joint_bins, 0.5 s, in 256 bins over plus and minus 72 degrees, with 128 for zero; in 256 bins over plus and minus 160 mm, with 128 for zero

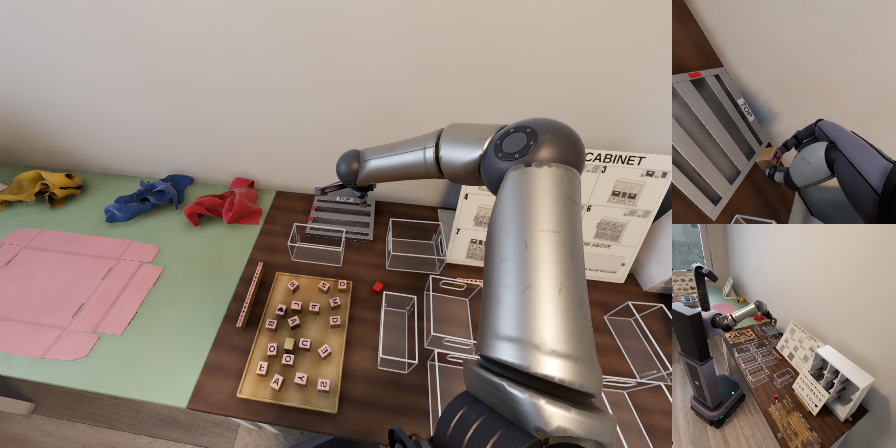R joints 124 34 28 89 76 53 -99, 592 -279 106, -9 -21 -97, 89 -46 2, 8, tips 13 25 104, 13 55 105, 5 38 53, -9 35 48. Torso joints 702. Base. Head -20 49. Camera 124 -29 612, 62 -22 -76, -34 -94 0

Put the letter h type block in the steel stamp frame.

115 125 127 117 125 121 131 0 128 128 128 128 128 128 128 128 128 128 128 128 128 128 128 128 128 128
